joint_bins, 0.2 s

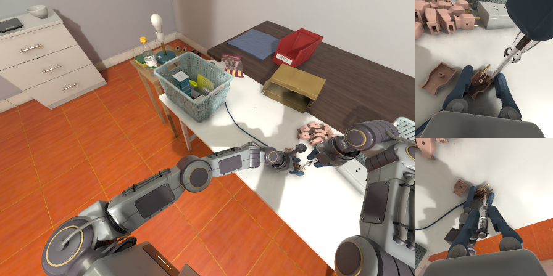R joints 112 -1 -5 24 -45 -82 -109, 558 -174 117, 7 0 -100, -46 -89 -3, 12. L joints 89 -16 48 32 -5 -19 119, 568 -168 15, 42 -78 -47, -88 -48 0, 38. Torso joints 252. Base. Camera 216 37 558, 42 28 -87, 55 -83 0

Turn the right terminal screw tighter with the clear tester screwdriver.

139 125 127 149 152 137 186 0 128 128 128 128 128 128 128 108 128 128 128 128
